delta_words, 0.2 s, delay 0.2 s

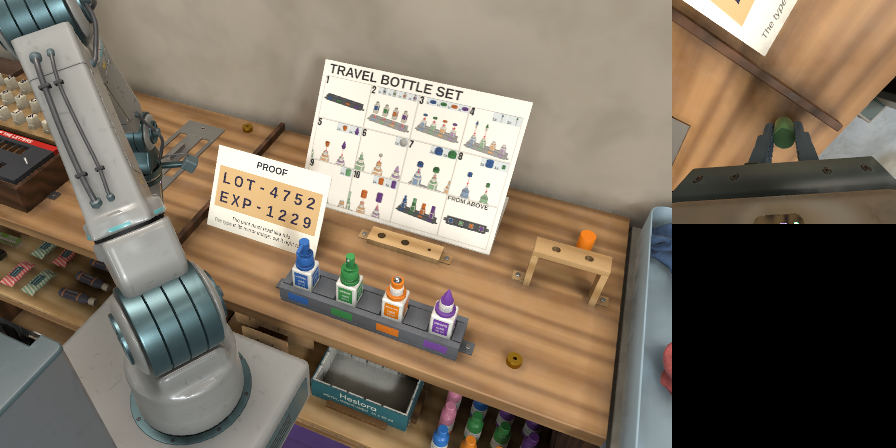R -355 796 851, 0 100 1, 27 1 -96, 25. Base. Camera 832, 0 68 73, 100 0 0

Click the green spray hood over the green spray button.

R right 77 up 52 near 37 tipaway 0 close 4 B500500500
